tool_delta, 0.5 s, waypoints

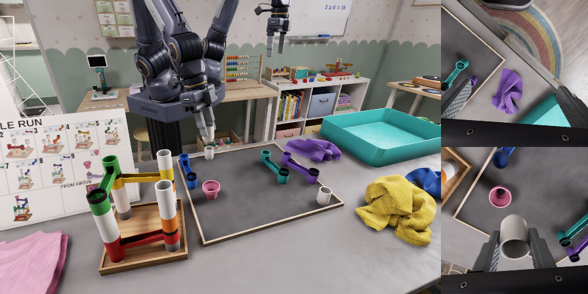R -35 286 599, 23 96 -12, 47 0 88, 35. L 223 120 985, 0 100 0, 56 0 83, 110. Base. Camera 1298, 0 50 87, 100 -1 0

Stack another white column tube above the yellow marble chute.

R526387455511500539495 L500500500 B500500500
